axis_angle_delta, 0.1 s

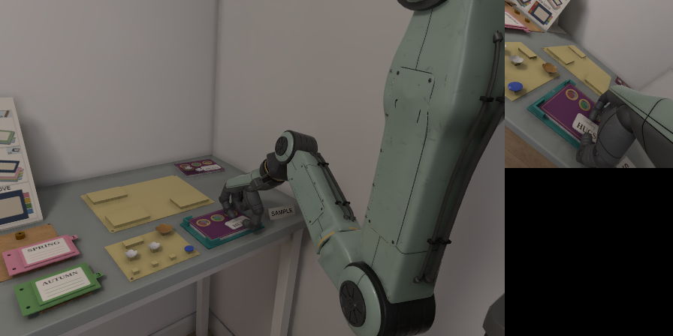R 502 -73 8, 2 1 -100, 99 13 2, 16, tips 22 31 129, 23 80 131, 8 53 80, -13 50 71. Base. Camera -110 393 461, 72 -58 -37, -60 -80 8

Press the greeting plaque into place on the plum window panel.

position: -0.1 -0.1 0.0; rotation: 0.00 0.00 -1.00 2.7; gripper: 1.3; thumb: 0.0 0.1 -0.1; index: 0.0 -0.4 -0.1; middle: 0.0 0.0 0.1; ring: 0.0 -0.1 0.1
base: 0.0 0.0 0.0
